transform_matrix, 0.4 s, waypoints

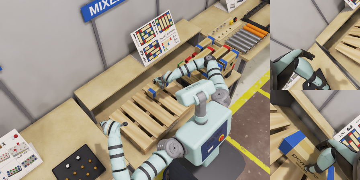R 572 -174 219, 0 0 -100, 100 3 0, 50, tips 13 9 105, 18 72 105, 4 72 105. L 396 400 495, 0 0 -100, -100 0 0, 81, tips 13 10 103, 18 -89 104, 3 -90 105. Base. Camera -233 619 1674, 50 -35 -80, -67 -74 -9
right matrix: -0.029 1.000 0.004 0.572 1.000 0.029 0.002 -0.174 0.002 0.004 -1.000 0.219; gripper: 0.050; thumb: 0.013 0.009 0.105; index: 0.018 0.072 0.105; middle: 0.004 0.072 0.105
left matrix: 0.001 -1.000 -0.001 0.396 -1.000 -0.001 0.001 0.400 -0.001 0.001 -1.000 0.495; gripper: 0.081; thumb: 0.013 0.010 0.103; index: 0.018 -0.089 0.104; middle: 0.003 -0.090 0.105
base: 0.000 0.000 0.000

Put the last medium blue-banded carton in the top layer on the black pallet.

right matrix: -0.015 1.000 -0.001 0.613 1.000 0.015 0.004 -0.294 0.004 -0.001 -1.000 0.290; gripper: 0.036; thumb: 0.017 0.052 0.090; index: 0.017 0.043 0.099; middle: 0.004 0.055 0.101
left matrix: 0.001 -1.000 -0.001 0.396 -1.000 -0.001 0.002 0.399 -0.002 0.001 -1.000 0.495
